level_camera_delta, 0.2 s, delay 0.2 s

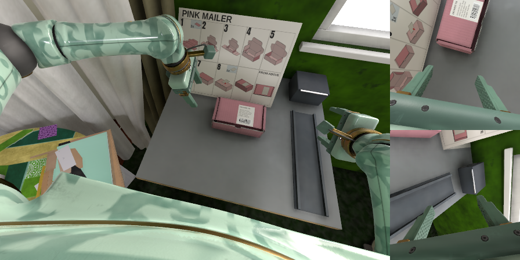R 394 428 262, 19 64 74, 14 -77 63, 80. L 3 417 378, 35 93 9, -17 16 -97, 80. Base. Camera 1377, 0 87 50, 100 0 0

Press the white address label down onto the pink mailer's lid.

done
